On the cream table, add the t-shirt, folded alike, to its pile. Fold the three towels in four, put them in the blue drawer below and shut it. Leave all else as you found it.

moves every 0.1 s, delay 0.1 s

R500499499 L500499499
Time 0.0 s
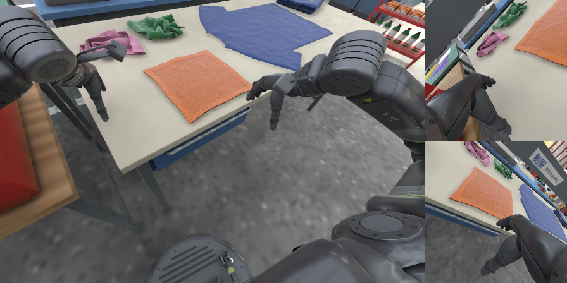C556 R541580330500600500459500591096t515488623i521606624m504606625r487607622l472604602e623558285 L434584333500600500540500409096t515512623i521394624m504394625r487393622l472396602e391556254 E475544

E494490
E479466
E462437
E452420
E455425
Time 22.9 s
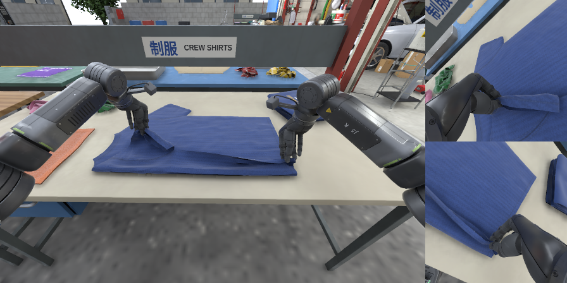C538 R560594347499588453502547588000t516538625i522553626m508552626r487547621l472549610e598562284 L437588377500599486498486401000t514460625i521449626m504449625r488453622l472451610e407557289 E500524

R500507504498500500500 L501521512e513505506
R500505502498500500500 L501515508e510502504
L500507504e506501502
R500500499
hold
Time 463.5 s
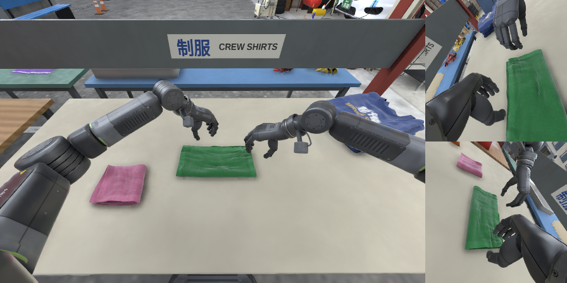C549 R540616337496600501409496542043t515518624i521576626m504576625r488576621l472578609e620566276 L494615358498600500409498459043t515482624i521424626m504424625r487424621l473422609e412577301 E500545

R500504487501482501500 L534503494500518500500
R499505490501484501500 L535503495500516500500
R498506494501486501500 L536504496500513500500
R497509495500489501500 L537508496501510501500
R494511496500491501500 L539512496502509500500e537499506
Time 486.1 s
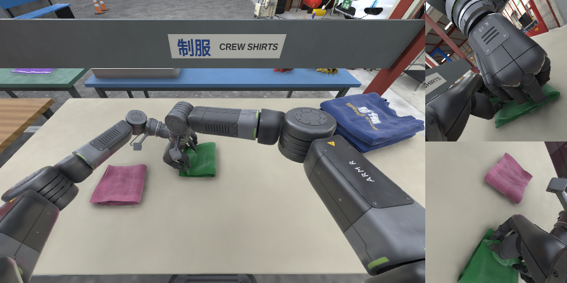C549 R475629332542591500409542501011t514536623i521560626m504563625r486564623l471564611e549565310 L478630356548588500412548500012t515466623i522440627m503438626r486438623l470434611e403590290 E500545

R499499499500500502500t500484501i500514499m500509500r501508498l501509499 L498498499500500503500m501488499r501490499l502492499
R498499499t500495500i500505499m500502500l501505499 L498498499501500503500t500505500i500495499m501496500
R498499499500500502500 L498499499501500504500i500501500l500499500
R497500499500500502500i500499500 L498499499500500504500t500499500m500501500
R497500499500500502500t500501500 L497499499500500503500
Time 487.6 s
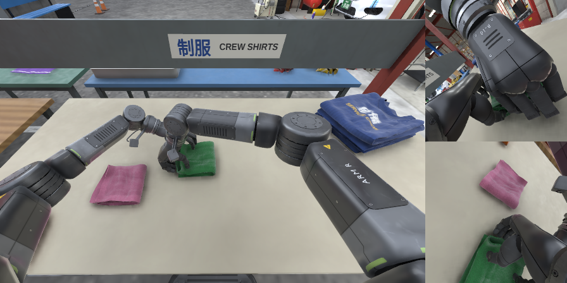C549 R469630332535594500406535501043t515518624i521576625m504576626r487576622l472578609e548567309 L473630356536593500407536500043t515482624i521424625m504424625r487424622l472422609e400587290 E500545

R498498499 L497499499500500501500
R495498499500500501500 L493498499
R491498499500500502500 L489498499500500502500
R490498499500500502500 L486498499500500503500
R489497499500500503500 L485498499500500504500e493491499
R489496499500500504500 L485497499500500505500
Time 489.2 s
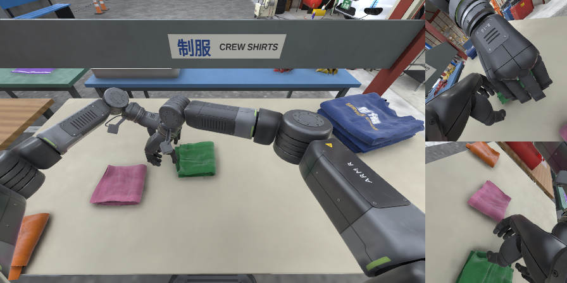C549 R459619332516599500401516501043t515518624i521576625m504576626r487576622l472578609e549565310 L456619356516599500401516500043t515482624i521424625m504424625r487424622l472422609e393574290 E500545

hold
R501497499 L501496500
hold
hold
hold
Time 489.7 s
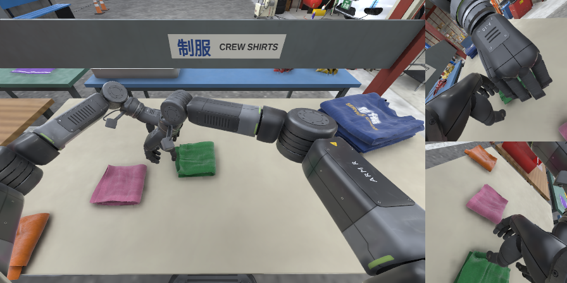C549 R459617332515599500401515501043t515518624i521576625m504576626r487576622l472578609e550565310 L456617357514599500401514500043t515482624i521424625m504424625r487424622l472422609e393574291 E500545

R508496499500503501500 L500496496500497501500
R517493500501507502500 L498494494500492502500
R528489500501512503500 L496491491499487503500
R535487500501514503500 L495489489499483503500e480489485
R538486500501516504500e544491497 L494488488499482504500
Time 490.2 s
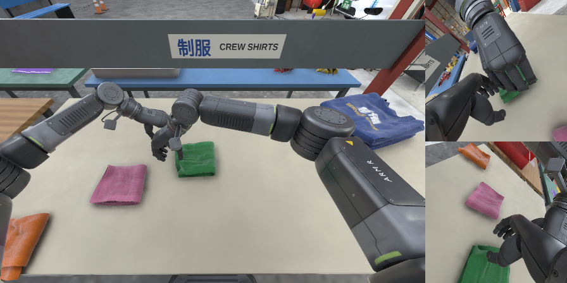C549 R469613332511599499402511515043t515518624i521576625m504576626r487576622l472578609e562563310 L454614354511599501402511483043t515482624i521424625m504424625r487424622l472422609e387571286 E500545

R539487500501516504500 L494489488499481503500
R540488500501516504500 L495489489499481503500
R541490500501517503500 L495491489498481503500
R542491500501516503500 L495491489498482504500
R543493500501516503500 L494493489499481504500
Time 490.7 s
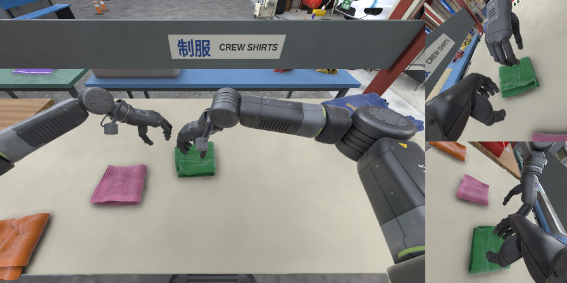C549 R489608333504600500410504544043t515518624i521576625m504576626r487576622l472578609e585561305 L450610349504600501413504452043t515482624i521424625m504424625r487424622l472422609e378565278 E500545

R543495499501516503500 L495495488500481503500
R543497499501516503500e538497480 L495495488500481502500
R543498499501515502500 L494496489501482500500
R545499499501514501500 L494498489502481499500
R545499499501514501500 L494498488503481498500
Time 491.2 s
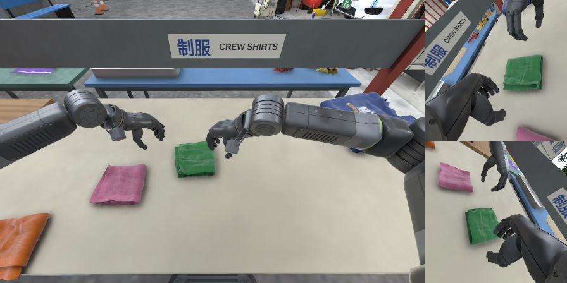C549 R511606333499600502426498567043t515518624i521576625m504576626r487576622l472578609e605560293 L447608343501600503434503425043t515482624i521424625m504424625r487424622l472422609e373562271 E500545

R546499499502514501500 L494498487504482498500
R547499499502514501500 L494498488504482498500
R548500499502514501500 L495498488504481498500
R548499500501514501500 L495498489503481498500
R549499500501515501500 L494498488503481498500
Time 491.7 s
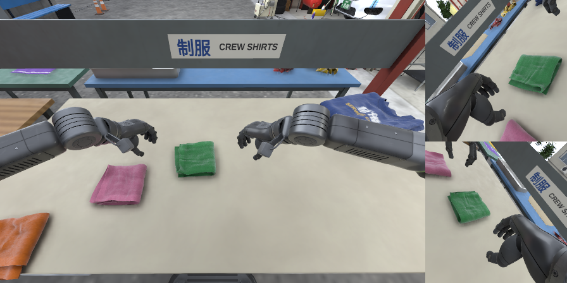C549 R535606333497600505445494584043t515518624i521576625m504576626r487576622l472578609e621561276 L443607338503599511462511408043t515482624i521424625m504424625r487424622l472422609e369563263 E500545

R549500499502515501500e523493463 L495498489504482498500
R549500499502514501500 L495499489504482498500
R540499499501511501500 L496499491503485499500
R529499499501508500500 L497500493502489499500e501500501
R515499500500504500500 L498499497501494499500e500497501
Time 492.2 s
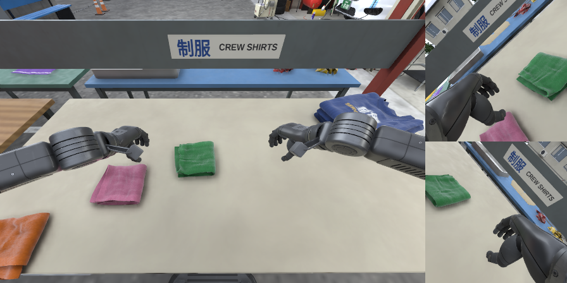C549 R556606333497600508464491593043t515518624i521576625m504576626r487576622l472578609e630558262 L441607334502599517488517402043t515482624i521424625m504424625r487424622l472422609e368564262 E500545

L499499499500498500500
hold
hold
hold
hold
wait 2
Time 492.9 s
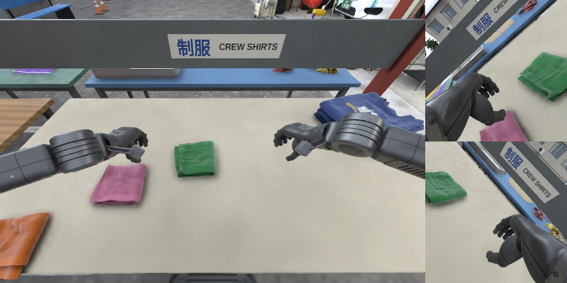C549 R558606333497600508466491594043t515518624i521576625m504576626r487576622l472578609e631558259 L441607333502598517491518402043t515482624i521424625m504424625r487424622l472422609e368563262 E500545

R499500500
hold
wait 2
B499501500
B496504500
R500499499 B492509500
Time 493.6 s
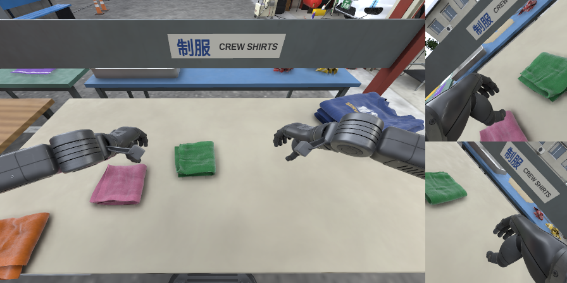C549 R558607333497600508466492594043t515518624i521576625m504576626r487576622l472578609e630558258 L441607333501598517491517402043t515482624i521424625m504424625r487424622l472422609e368563261 E500545

B487514500
B482518500
B477523500
B474527500
B470531500
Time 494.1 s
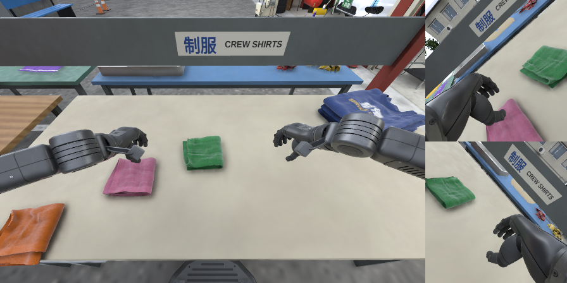C549 R558607332497600508466491594043t515518624i521576625m504576626r487576622l472578609e631558258 L440607333501598517491517402043t515482624i521424625m504424625r487424622l472422609e367563261 E500545

B467535500
B463539500
B460541500
B457544500
B455547500
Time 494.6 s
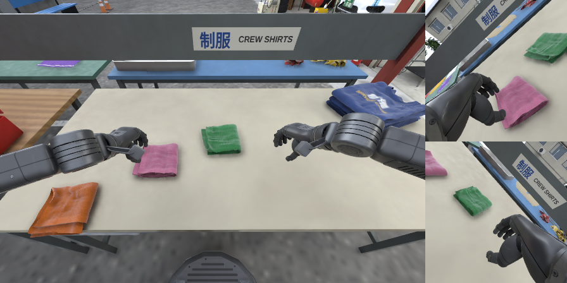C549 R558607332497600508466492594043t515518624i521576625m504576626r487576622l472578609e633558260 L441607333501598517491517402043t515482624i521424625m504424625r487424622l472422609e370563264 E500545

B453549500
B451550500
B450551501
B449553501
B448554500
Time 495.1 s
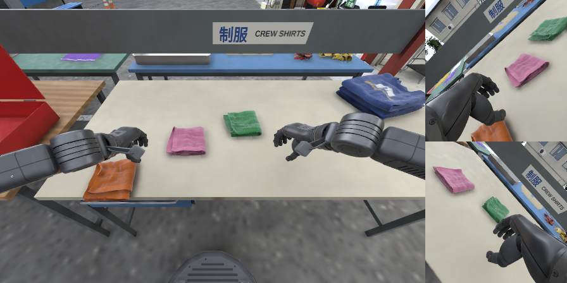C549 R558607333497600508466492594043t515518624i521576625m504576626r487576622l472578609e631558258 L441607333501598517491517402043t515482624i521424625m504424625r487424622l472422609e368563262 E500545

B448554500
B448554500
B449553500
B451551500
B452549500
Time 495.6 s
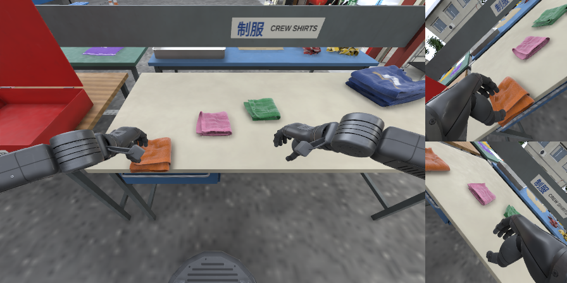C549 R558606333497600508466491594043t515518624i521576625m504576626r487576622l472578609e631558259 L441607333502598518491518402043t515482624i521424625m504424625r487424622l472422609e368563262 E500545

B454547500
B456546500
B459543500
B461540500
B465536500
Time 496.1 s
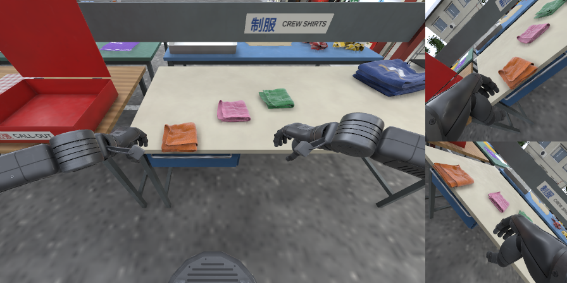C549 R558606333497600508466491594043t515518624i521576625m504576626r487576622l472578609e632558259 L441607333502598518491518402043t515482624i521424625m504424625r487424622l472422609e369563262 E500545

B469532500
B473528500
B477524501
B481520500
B485515500
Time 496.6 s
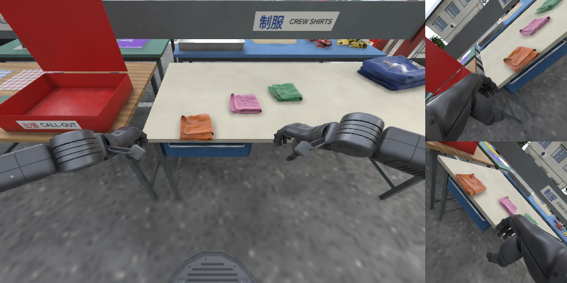C549 R558606333497600508466491594043t515518624i521576625m504576626r487576622l472578609e632558259 L441607333502598518491518402043t515482624i521424625m504424625r487424622l472422609e369563262 E500545

B489511500
B494507500
hold
hold
hold
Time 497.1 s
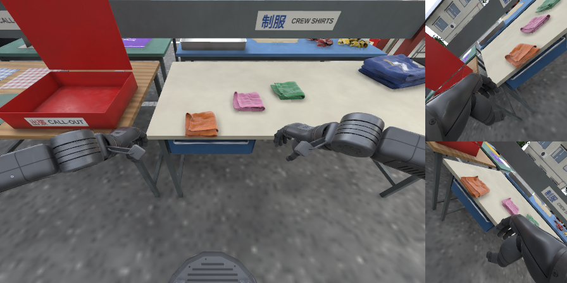C549 R558606333497600508466491594043t515518624i521576625m504576626r487576622l472578609e631558259 L441607333502598517491518402043t515482624i521424625m504424625r487424622l472422609e368563262 E500545

hold
hold
hold
hold
hold
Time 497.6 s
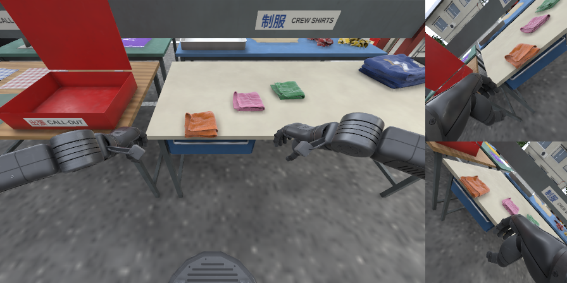C549 R558606333497600508466492594043t515518624i521576625m504576626r487576622l472578609e631558259 L441607333502598517491517402043t515482624i521424625m504424625r487424622l472422609e368563262 E500545

hold
L500500500
R500498500e500502500 L500503500e500508500
Re501505500 L500506500e500514500
Re501507501 L500509499e500518500
Re501508501 L500510500e500519500
R500498499e501510501 L500513500e500521501
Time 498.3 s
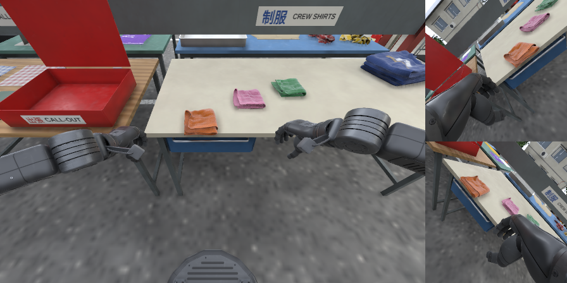C550 R558602331497600508466492594043t515518624i521576625m504576626r487576622l472578609e631557257 L441607331502598517491517402043t515482624i521424625m504424625r487424622l472422609e368566260 E500545

Re501512502 L500515500e500522501
Re501514503 L500518499e500525502
R500498500e501515503 L500518500e499526502
R500498500e501516504 L499520500499500500500e499528503
Re501518505 L500521500e499529503
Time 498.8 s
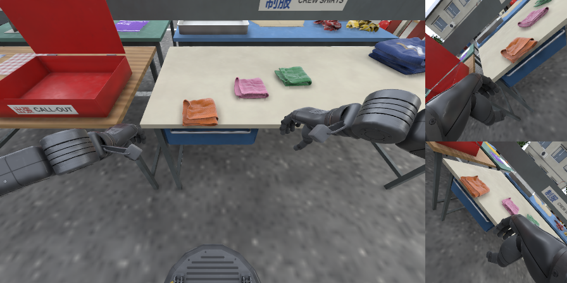C552 R558591326497600508466491594043t515518624i521576625m504576626r487576622l472578609e632553254 L441605326502599517491517402043t515482624i521424625m504424625r487424622l472422609e368568256 E500545

Re501519506 L500523499e499529503
Re501519507 L500522500e499529503
Re501519507 L500522500e499529503
Re500518508 L500521499e499528503
Re500519509 L500521499e499528503
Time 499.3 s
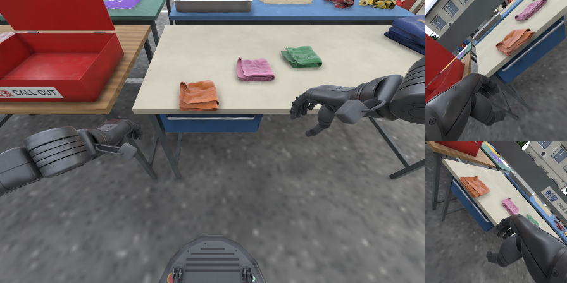C555 R558579319497600508466491594043t515518624i521576625m504576626r487576622l472578609e632548249 L441604319502599516491517402043t515482624i521424625m504424625r487424622l472422609e368567250 E500545

Re500519509 L500522500e499527504
Re500519510 L500526501499500500500e499527506
R500500499e499520512 L500529501497500500500e499528507
Re499518512 L500529501497500500500e500525507
Re499514510 L500527501497500500500e500521506
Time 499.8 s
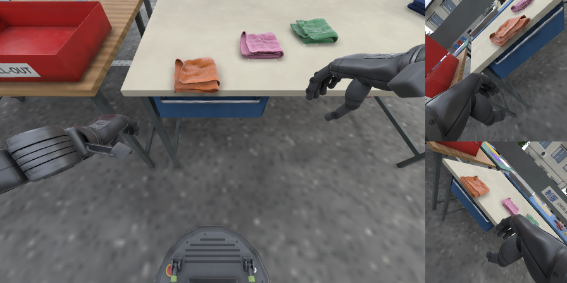C560 R558562309497600508466492594043t515518624i521576625m504576626r487576622l472578609e632544246 L441603310502599513491513401043t515482624i521424625m504424625r487424622l472422609e367568243 E500545

Re499511509 L500523500497500500500e500517505
R499500499e499510507 L500519500e500514504
Re499507506 L500514500498500500500e500511503
L500509500e501508502
L500504500
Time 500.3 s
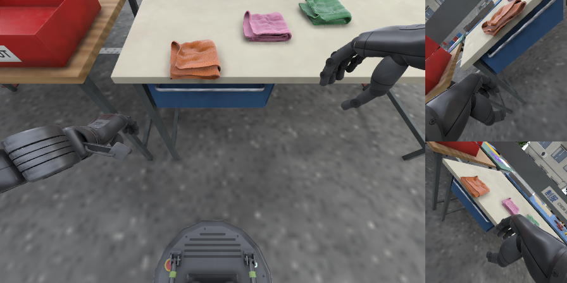C562 R557555305497600508466491594043t515518624i521576625m504576626r487576622l472578609e632541245 L441605306502600509491510401043t515482624i521424625m504424625r487424622l472422609e367567241 E500545

hold
hold
L500500499
hold
hold
L503503507504500500500t500495500i500505500m500505500r500505500l500504500
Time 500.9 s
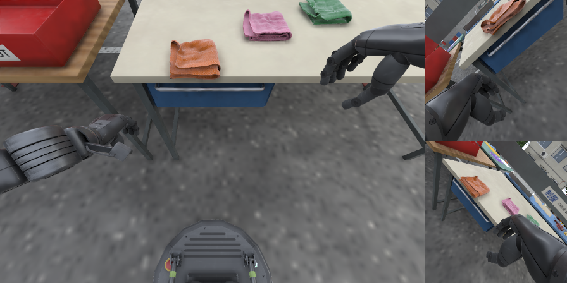C562 R557555305497600508466492594043t515518624i521576625m504576626r487576622l472578609e632541245 L441605306502600509491510401043t515482624i521424625m504424625r487424622l472422609e367568241 E500545

L506507516508499500500
L511511526512499499500i500505500r500505500l500504500
L515513531516498499500t500496500i500502500m500501500l500503500
L517512530518498499500t501484496i500508498m500504499
L517510525519498499500t500499500i500501500m500501500
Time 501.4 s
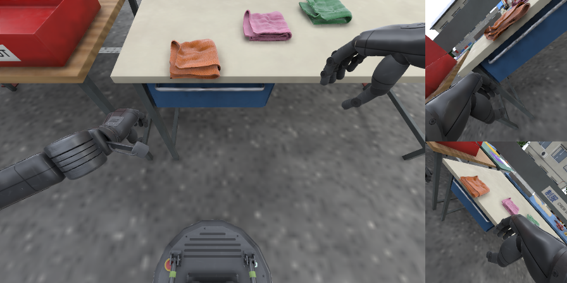C562 R557555305497600508466492594043t515518624i521576625m504576626r487576622l472578609e632541245 L447611320502595531494531405028t515473624i521432625m504429625r487430622l472427609e373580245 E500545

L517507518519499499500t501489498i500506499m500504500
L518505511519499499500t499507502i500496501m500499501
L519503508519499500500e517527499
L520503506519499500500
L520502505519499499500
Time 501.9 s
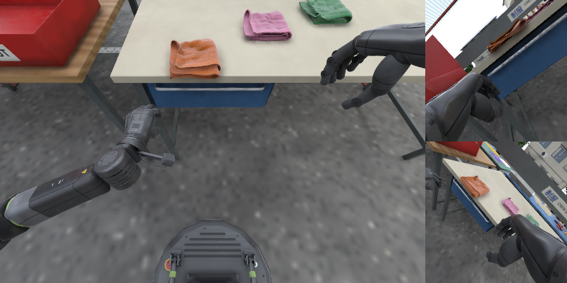C562 R557555305497600508466492594043t515518624i521576625m504576626r487576622l472578609e632541245 L456613328502580560496561421029t515474624i521431625m504430625r487430622l472427609e382594244 E500545

R500499499 L519501504519499499500
L520502504519499499500
L520502504519499499500
L521502504518499499500e524520499
L521501505519499500500e524518503
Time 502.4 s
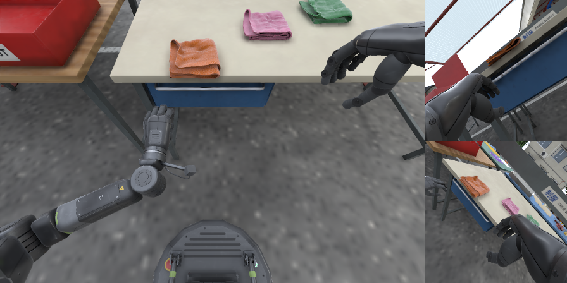C562 R558555305497600508466491594043t515518624i521576625m504576626r487576622l472578609e632541245 L466613331503558581498581442030t514475625i521430625m504430625r487430622l472427609e391606242 E500545

L522500506519499500500
L522501506519499500500
L522497506518500500500
L523494507519500500500
L524491508519500500500
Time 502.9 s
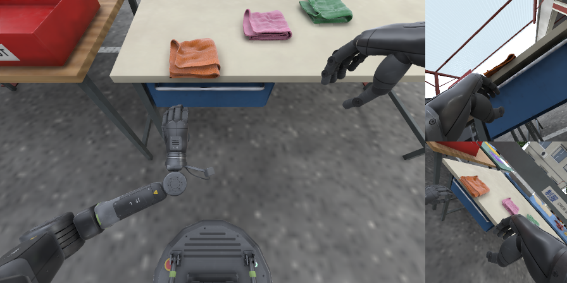C562 R558555305497600508466491594043t515518624i521576625m504576626r487576622l472578609e632541245 L479612335501525597499597475030t514475625i521430625m504430625r487430622l472427609e408615245 E500545

L525489508518499499500
L525487507518499499500
L525486507518500500500
L519488507514500500500
L514491505510500500500
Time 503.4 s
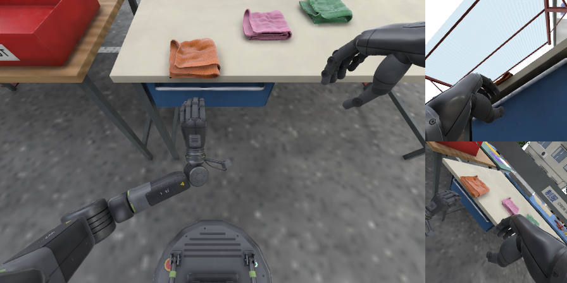C562 R557555305497600508466492594043t515518624i521576625m504576626r487576622l472578609e631540245 L491605339501495600500600505030t514475625i521430625m504430625r487430622l472427609e423617254 E500545

L507494502506500500500
hold
L499499499
hold
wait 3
L497499500
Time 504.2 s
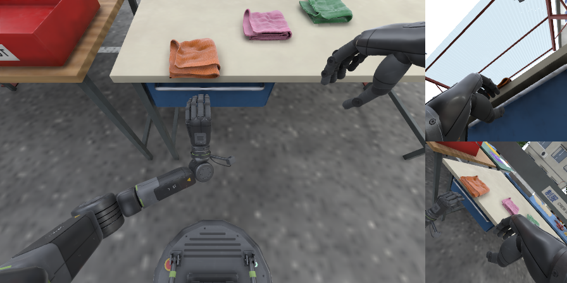C562 R557555305497600508466492594043t515518624i521576625m504576626r487576622l472578609e631540245 L493604340501490599500599510030t514475625i521430625m504430625r487430622l472427609e425617256 E500545

hold
hold
hold
L500499501501500500500t501496500i500502500m500503500r500503500l500503500
L501499504503500500500i500504500m500505500r500505500l500505500
L502499507504500500500t500499500i500502500m500502500
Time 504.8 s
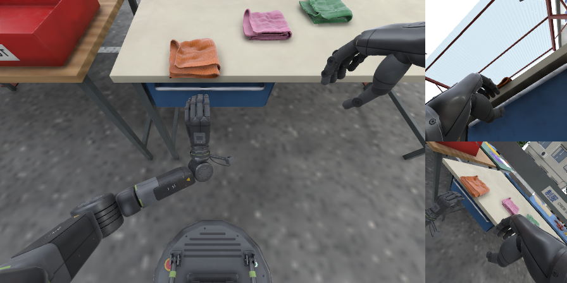C562 R557555305497600508466492594043t515518624i521576625m504576626r487576622l472578609e631540245 L493604340501489599500599511029t515475625i521431625m504431625r487430622l472428609e425617256 E500545

L503499509505500500500t501490498i500505499m500503499
L503499510506500499500t500499500i500502500m500501500
L503499509506500500500t500493498i500503499m500502499
L502498509505500500500t499504501i500500501m500500501
L501498510503500500500
